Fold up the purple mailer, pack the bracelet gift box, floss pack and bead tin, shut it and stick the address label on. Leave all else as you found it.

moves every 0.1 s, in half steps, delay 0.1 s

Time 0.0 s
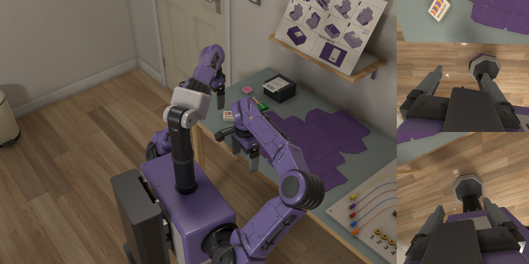C541 R523767513500600500546500411094e552715434 L500777611500600500546500411094e484707530

hold
L500502498
L503508497498502502500
L506522491493504505500e497498514
L511536486488508508500e494498525
L515552477483512511500e492498535
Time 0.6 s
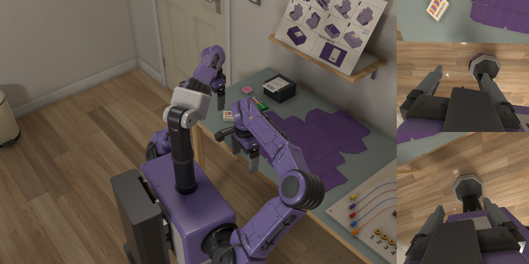C541 R523767512500600500546500411094e552715434 L501778610499600498545499411094e484707531

L521564468479518514500e492498543
L526572459474524515500e490500553
L532576448472528514500e486500562
L539578437471532512500e482504570
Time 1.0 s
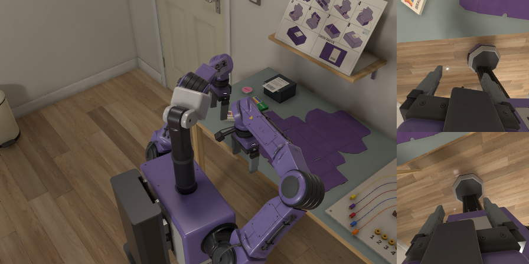C541 R523767513500600500546500411094e552715434 L504789605490599486536491407094e483707538

L545576428471538510500e479506575
L553568420472542506500e476512581
L560554413473546500500e471516584
L569538409477548493500e467520585
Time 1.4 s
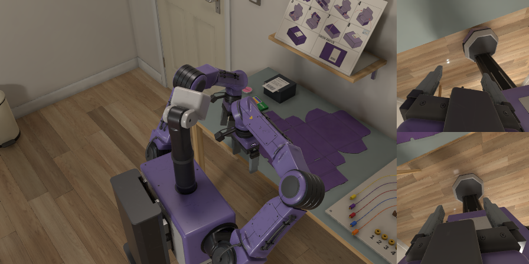C541 R523767513500600500546500411094e552715434 L512803592478594472515475404094e480708551

L576520408481550484500e462526586
L580502409484550478500e461532585
L569492411485552476500e464542586
L548492414486556480500e473552584
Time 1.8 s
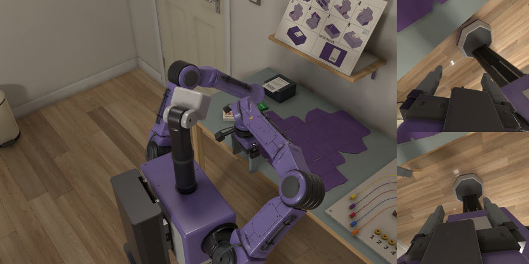C541 R523767513500600500546500411094e552715434 L525809576474591468483463409094e474713567

L520498420487562487500e484562582
L502502435490566492500e490570580
L500500455494564489500e492576574
L503494478502556484500e487576567
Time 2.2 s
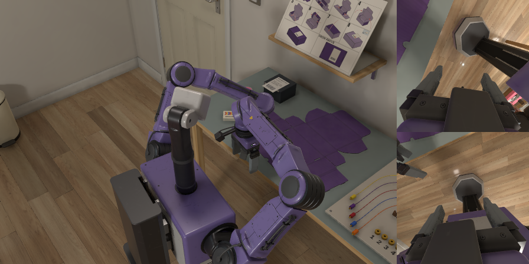C541 R523767513500600500546500411094e552715434 L531808561471591471447460426094e470723582

L511486496505546477500e479574557
L516480512510538474500e475568550
L519474525512528472500e474564541
L519472535514520472500e474558535
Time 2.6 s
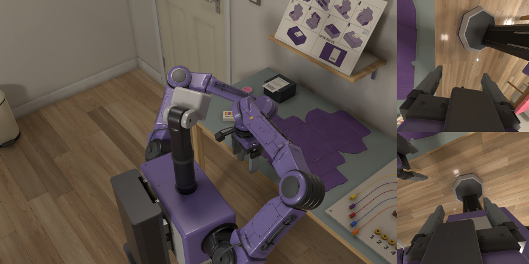C541 R523767513500600500546500411094e552715434 L532806559476595483421470446094e467737593

L520472541514514474500e471550528
L515472542513510476500e472542523
L512474539513506480500e476534517
L509478535512502484500e479528514
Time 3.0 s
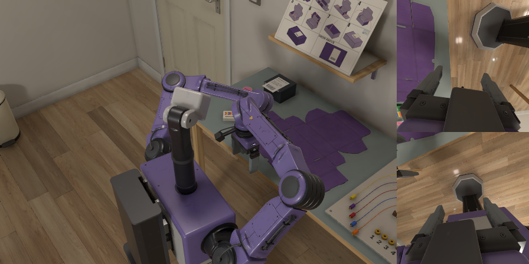C541 R523767513500600500546500411094e552715434 L536801566491599493412489453094e462746599

L506484528509500488500e484520509
L504488517506500491500e489514506
L502494509
hold
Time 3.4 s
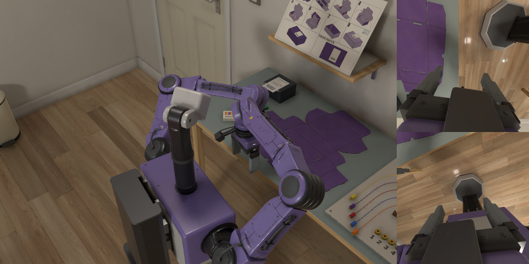C541 R523767513500600500546500411094e552715434 L537797572500600499411499454094e459750601

hold
hold
B500500504
B500500514
B500500527
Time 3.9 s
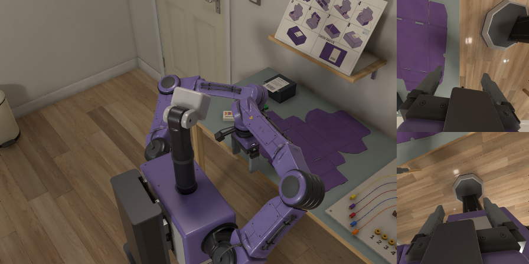C541 R523767513500600500547500412094e552715434 L537797572500600500412500453094e458751601

L498500502 B500500539
B500500549
R498500502 L498500502 B500500558
B500500565
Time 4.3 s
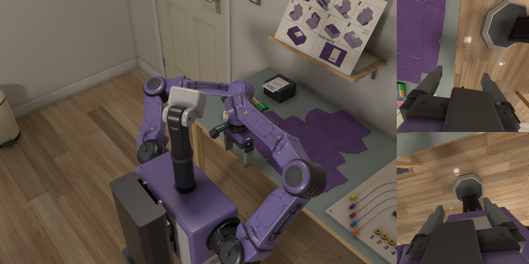C541 R517767520500600500558500418094e555715443 L523797581500600500418500443094e444751599

L498500500 B500500572
B500500576
L498500500500498500500 B500500579
B500500579
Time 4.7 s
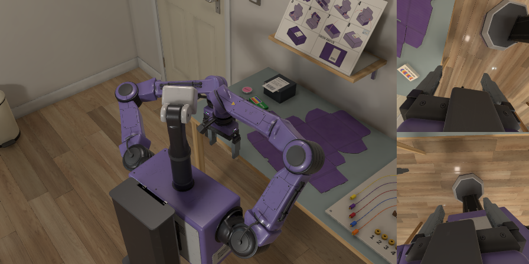C541 R504767530500600500574500433094e558715463 L498797591500600500432500427094e418751592

L498498500 B500500578
B500500575
B500500570
B500500563
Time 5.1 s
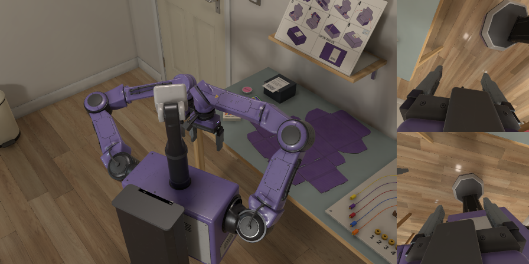C541 R489767538500600500587500451094e557715485 L469797595500600500451500413094e390751578

L502500500 B500500554
B500500544
L504500499 B500500534
B500500522
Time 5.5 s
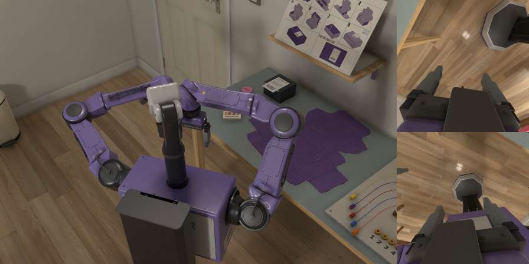C541 R478767541500600500594500465094e553715500 L449797594500600500465500406094e373751565

B500500510
L504500501500502500500 B505500502
B517500500
R503500503 B531500500
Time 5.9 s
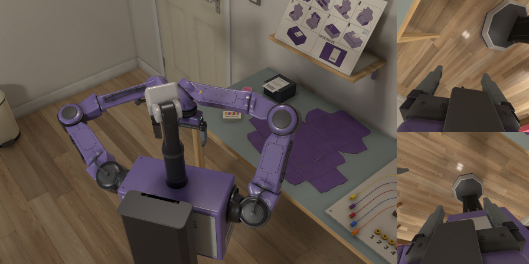C541 R477767542500600500595500468094e552715504 L447797595501600500468500405094e370751561

L502504509500500502500 B544500500
B553500499
B560500500
B562500500
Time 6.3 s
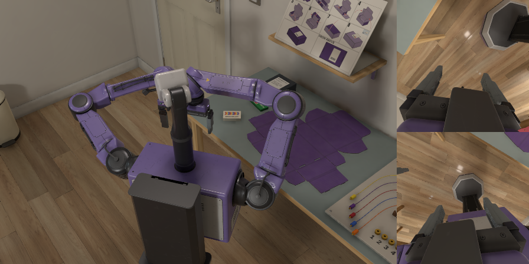C541 R483767561500600500595500468094e558715520 L453797614500600500467500405094e376750578

B561500500
B556500500
B549500500
B538500500
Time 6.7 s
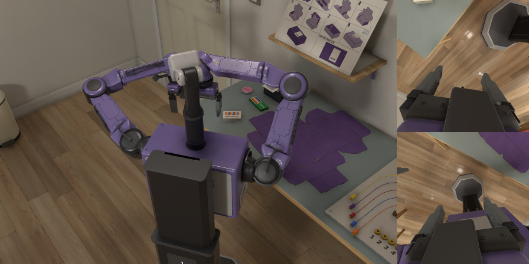C541 R492767585500600500595500468094e566715544 L461797638500600500467500405094e384750602

B524500500
B510500499
B502500493
B499500482
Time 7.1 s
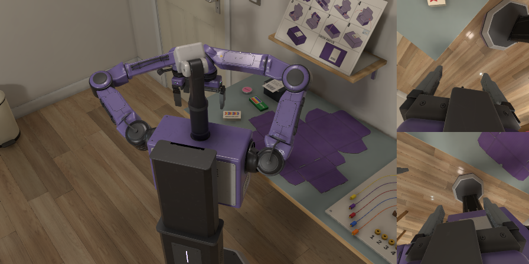C541 R495767593500600500595500467094e570715555 L465797646500600500467500406094e388750613

B499500468
R505502503 L505502503 B500500455
B500500444
L504500499 B500500435
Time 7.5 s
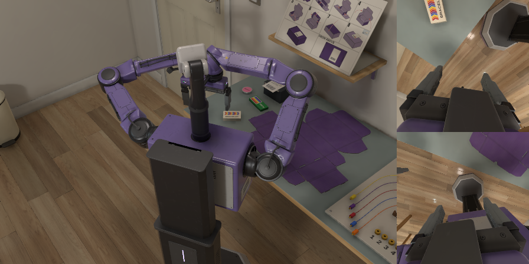C541 R502767591500600500591500458094e572715548 L478797647500600500458500409094e396750620

B500500429
B500500425
B500500423
B500500424
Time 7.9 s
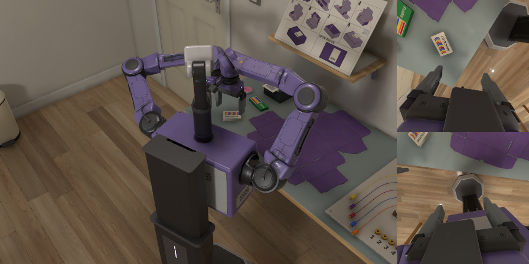C541 R517767585500600500580500440094e576715528 L505797645500600500439500421094e418750636

B500500428
B500500433
B500500441
B500500452
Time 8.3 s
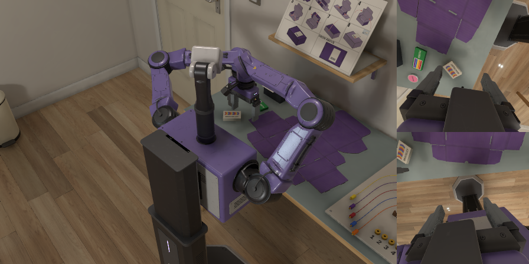C541 R529767576500600500565500424094e576715508 L530797637500600500424500435094e445750647

B500500464
B500500476
L498500502 B500500489
L496500501
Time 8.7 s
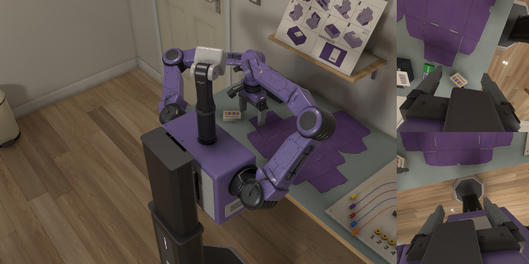C541 R535767571500600500558500418094e573715497 L542797632500600500418500443094e460750650

R498500502
hold
hold
hold
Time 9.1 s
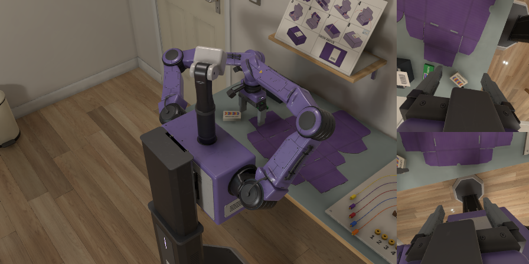C541 R534767572500600500558500418094e573715497 L541797632500600500418500443094e460750650

hold
R503500503
R510502510504504499500
R523506524511508498500
R540510540519512496500
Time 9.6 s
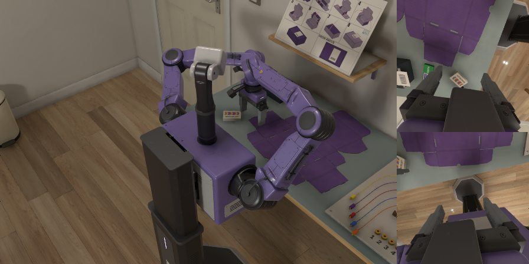C541 R535767572500600501557500418094e573715497 L541797632500600500418500443094e460750650

R557512556526516495500
R573514567530520492500e529524498
R589514579537524492500e535530498
R605516589543526491500e542536495
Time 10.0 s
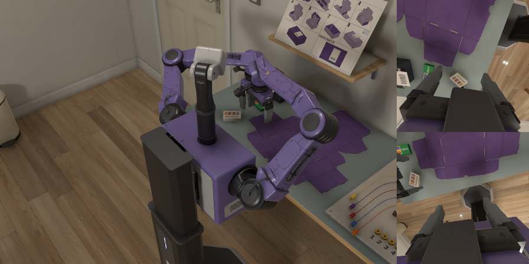C541 R544769581504599514549511414094e577718497 L541797632500600500418500443094e460750650

R620516596549528492500
R632516597555530494500
R641518595559530495500
R648522590561530495500
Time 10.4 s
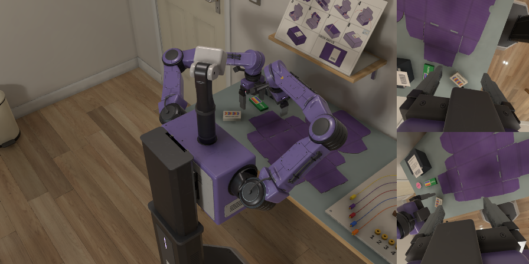C541 R565773598513591540535534413094e584725496 L541797632500600500418500443094e460750650

R650526580562526495500
R644534569562520497500
R633542554562514499500
R616550540559504501500e543578473
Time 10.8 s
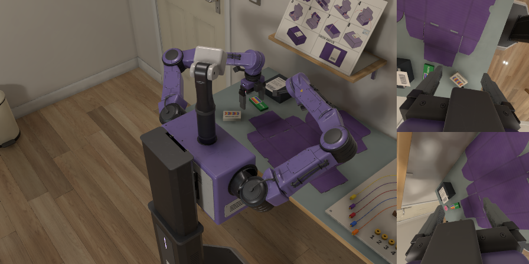C541 R592777614524570568522564426094e593736494 L541797632500600500418500443094e460750651

R592550529554490498500e536572469
R559536521549474490500e527564471
R525510518546460479500e522558474
R493484515540446466500e515544479
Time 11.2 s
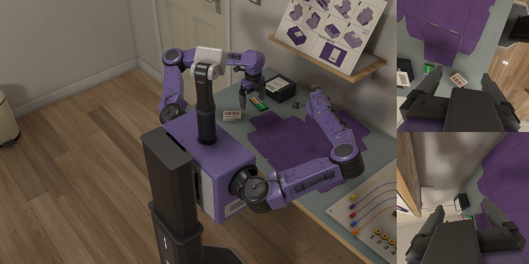C541 R610786620521543588525584453094e600749489 L541797632500600500418500443094e460750651

R466468507535436452500e510530482
R446468494529428445500e507524487
R431480480521424441500e505516489
R422502462510422439500e504514493
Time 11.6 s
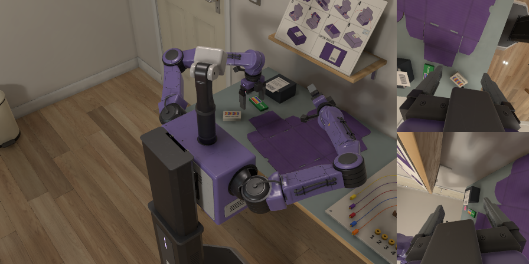C541 R605781622494519598559580488094e602755486 L541797632500600500418500443094e460750650

R421522448499422438500e502506492
R431540433490424436500e501502496
R449558423479428436500e500498500
R476574415472434434500e500496502
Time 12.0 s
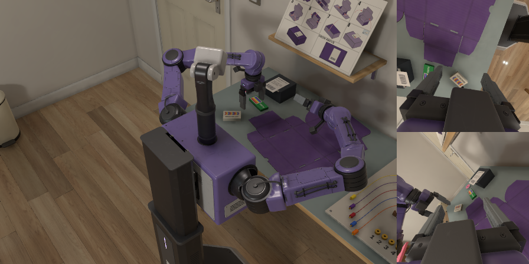C541 R592784614456527586582552525094e602756484 L541797632500600500418500443094e460750650

R504582407463442434500e500496502
R531582405459450436500e498494500
R555576402457458437500e499494504
R572566405454466439500e499494506
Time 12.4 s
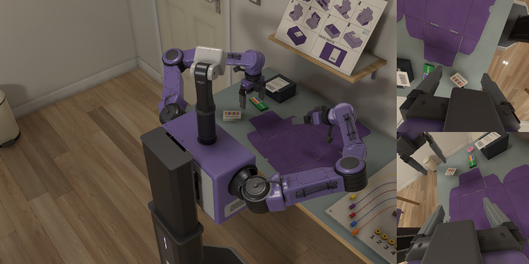C541 R590798597447562558583526549094e602756484 L541797632500600500418500443094e460750650

R584552408456472441500e499494504
R590540416457478445500e499496506
R591526422460484450500e498496500
R587514429465488455500e500498502
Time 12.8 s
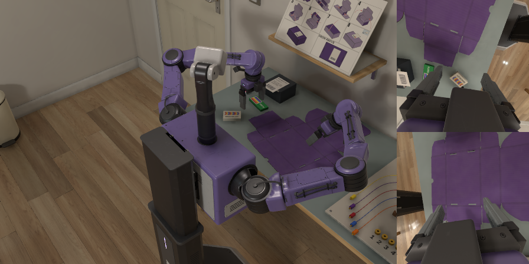C541 R604809580467590528580511560094e602755483 L541797632500600500418500443094e460750650

R579504440470492461500e499494504
R569500450473494465500e498494502
R554496459477496472500e498496500
R539494470484498480500e500498502
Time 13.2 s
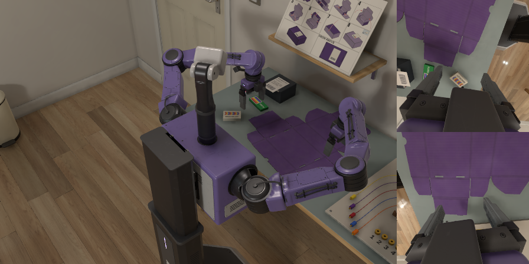C541 R619811569490599508578503563094e602755483 L541797632500600500418500443094e460750650

R527494481490498488500
R512498490495500493500
R505500497
hold
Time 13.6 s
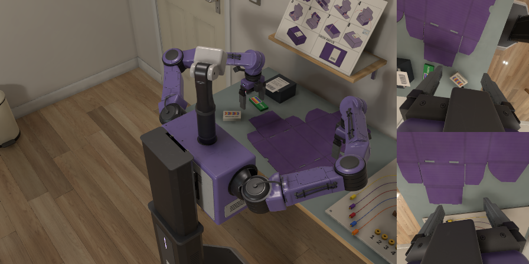C541 R625810565499600500577500564094e602755484 L541797632500600500418500443094e460750650

hold
L504516536500504498467
L508532574503508497500
L513550609503510495500
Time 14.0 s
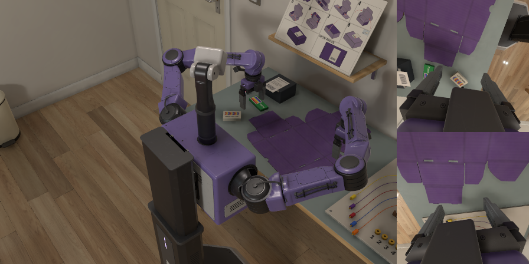C541 R625810565500600500577500563094e602755484 L541797633500600500418500443092e459751651

L515556626506510493500
L515560634506512493500
L515560636506512491500
L517564635506512491500e513538507
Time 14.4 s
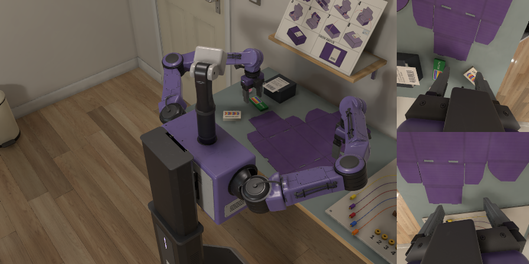C541 R625810565500600500577500563094e602755484 L544807655504600502414504449061e458757652

L520568630506512491500e523542507
L529578601
L534580569505506497500
L527558535
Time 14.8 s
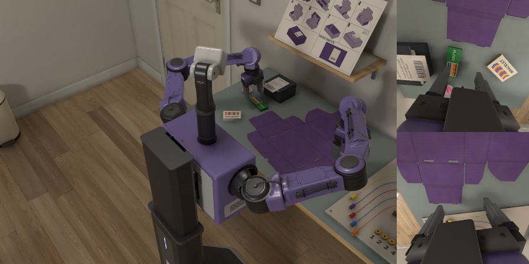C541 R625810565500600500577500563094e602754483 L548820678508600504411509455061e463764653

hold
L503506503
hold
hold
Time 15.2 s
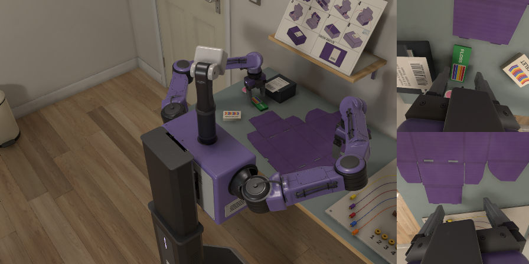C541 R625810565500600500577500563094e602754484 L551827682508600505410510457061e467766653

L510522500500500498500
L520542500
L520556502
L514550503
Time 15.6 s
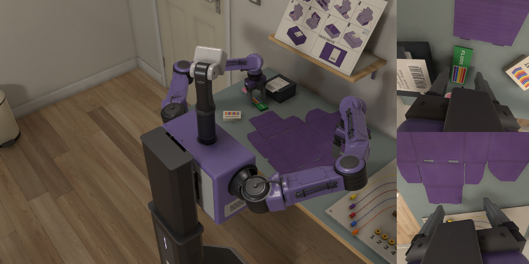C541 R625810565500600500577500563094e602754484 L553830682509599505410511457061e468767653

L508532502
L502514500
hold
hold
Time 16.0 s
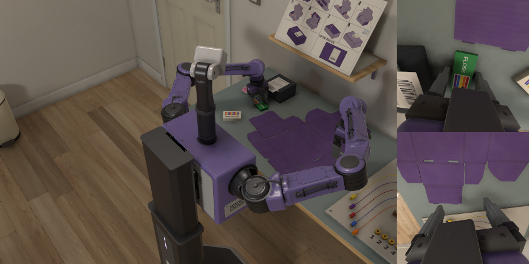C541 R625810565500600500577500563094e602754484 L555837683509599505410511457061e471770653

hold
L500500500498500500474
hold
hold
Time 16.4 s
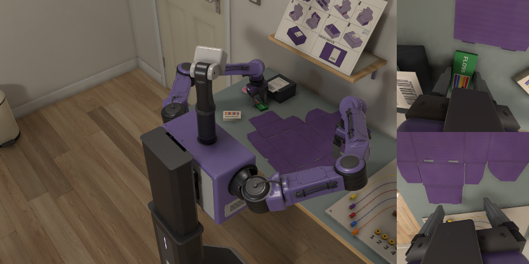C541 R625810565500600500577500563094e602754484 L555837683510599505411511457045e471770653

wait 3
L498496500
L492474500
L480454500499500504500
L454458506496500509500e471488502
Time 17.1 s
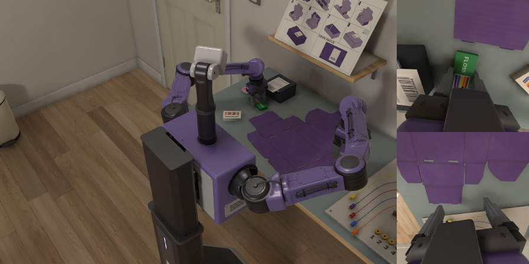C541 R625810565500600500577500563094e602754484 L554835683509599505410511457044e470769653

L432482512493500515500e469500503
L433508514493500515500
L452524512493500511500
R500500500 L476534505
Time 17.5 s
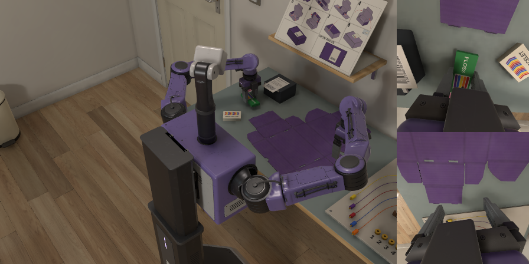C541 R625810565500600500577500563094e602754484 L543832685502600501410502457044e465768654

L491536502
L498524500
hold
hold
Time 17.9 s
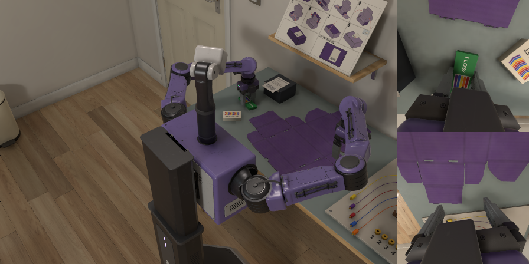C541 R625810565500600500577500563094e602754484 L541837685501600500410501456044e464770654

L500504500
hold
L500504500500500502511
hold
hold
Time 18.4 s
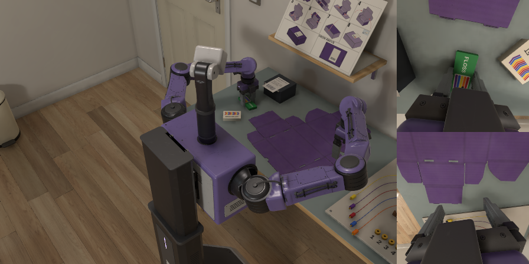C541 R625810565500600500577500563094e602754484 L541837685501600500410501456055e464770654

hold
hold
hold
L500494500
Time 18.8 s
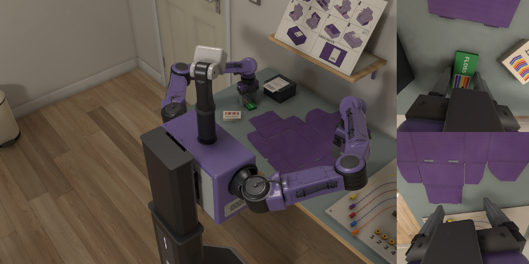C541 R625810565500600500577500563094e602754484 L541838685500600500410500456055e464770654

L500460500
L503420497500500498500
L525396479503504497500
L553400456503508495500e524466495
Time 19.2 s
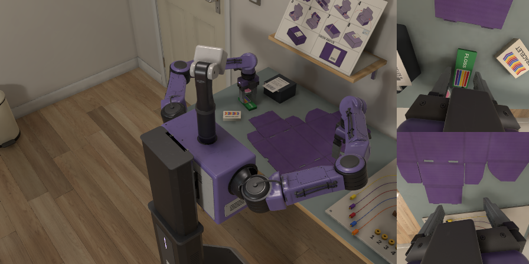C541 R625810565500600500577500563094e602754484 L542829685501600500410501457055e464767654

L585422433506512493500e543478493
L604446421506514491500
L614460413507516489500
L612464410507516487500
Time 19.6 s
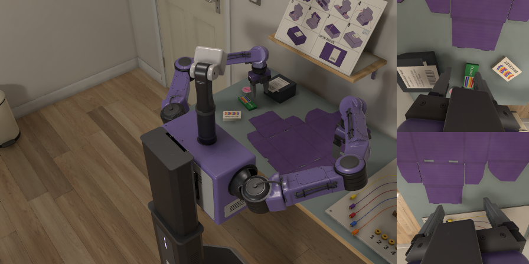C541 R625810565500600500577500563094e602754484 L557815673506600504407507464055e470762653

L605466417507516487500
L589470430507514489500e560490480
L557482455
L525494479
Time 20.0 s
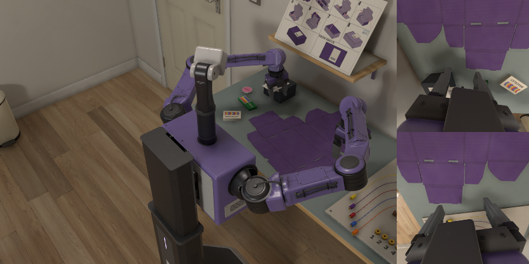C541 R625810565500600500577500563094e602754484 L575809658513599507405514473055e483758649

hold
hold
hold
R521530515500492500460 L525530508500508500495
